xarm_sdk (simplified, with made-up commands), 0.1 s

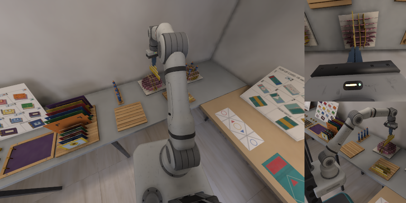R 718 -20 1012, 1 0 -100, -28 96 0, 1. Camera -3 136 1482, 60 -12 -79, -19 -98 0
arm.set_servo_cartesian([718.3, -19.6, 1011.8, -179.8, 0.3, -163.5])
arm.set_gripper_position(8)

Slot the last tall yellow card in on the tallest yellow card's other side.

arm.set_servo_cartesian([717.4, -19.9, 1006.0, -179.8, 0.4, -163.6])
arm.set_gripper_position(0)
